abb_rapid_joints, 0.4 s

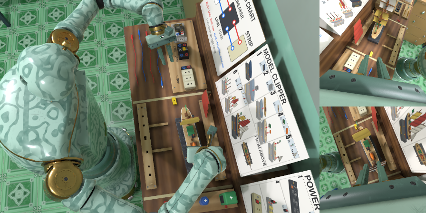R joints 71 35 -37 98 133 -136 -159, 518 -176 254, 6 39 -92, 99 -15 0, 24. L joints 61 66 -44 117 -100 83 -57, 458 215 237, 17 -64 -75, -97 -25 -1, 24. Torso joints 310. Base. Camera 372 -375 1225, 2 37 -93, 99 -14 -3
T_ROB_R: MoveAbsJ [70.5,35.1,-37.4,97.9,133.2,-135.9,-158.8], vmax, fine, tool0;
T_ROB_R: g_MoveTo 23.8;
T_ROB_L: MoveAbsJ [60.9,66.2,-44.2,116.6,-100.3,83.0,-56.8], vmax, fine, tool0;
T_ROB_L: g_MoveTo 23.9;
Set_torso [309.5];
Set_base [0.0,0.0,0.0];

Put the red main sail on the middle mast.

T_ROB_R: MoveAbsJ [74.2,36.5,-38.8,97.6,136.6,-136.3,-157.0], vmax, fine, tool0;
T_ROB_L: MoveAbsJ [60.9,66.2,-44.1,116.7,-100.3,83.0,-56.8], vmax, fine, tool0;
Set_base [0.1,-0.2,0.0];
